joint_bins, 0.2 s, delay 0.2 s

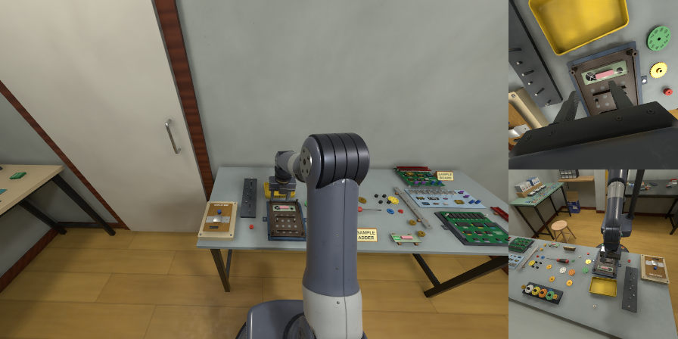R joints -5 41 81 0 58 5, 547 44 896, 1 0 -100, -1 -100 0, 58. Torso joints 469. Base. Camera 26 155 1505, 77 1 -64, 2 -100 0

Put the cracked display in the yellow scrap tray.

130 130 129 128 125 126 135 128 128 128 128
